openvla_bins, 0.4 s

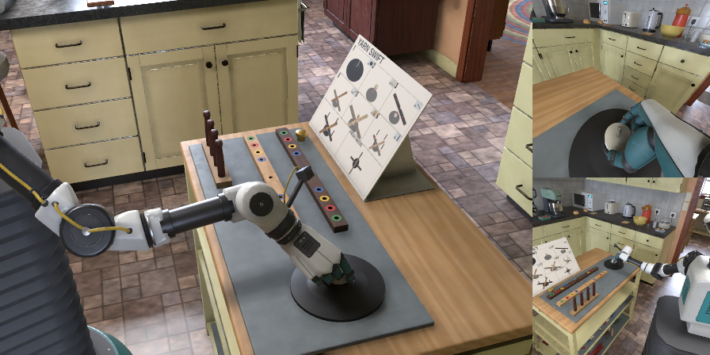R 140 182 1142, 41 54 74, 64 41 -65, 31, tips 15 15 124, 15 76 125, 6 45 63, -10 43 56, -22 42 51. Base. Camera 841, -3 -83 -55

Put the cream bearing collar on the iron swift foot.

128 128 128 128 128 128 121 128 117 128 128 141 128 128 127 132 128 127 131 128 127 131 128 128 128
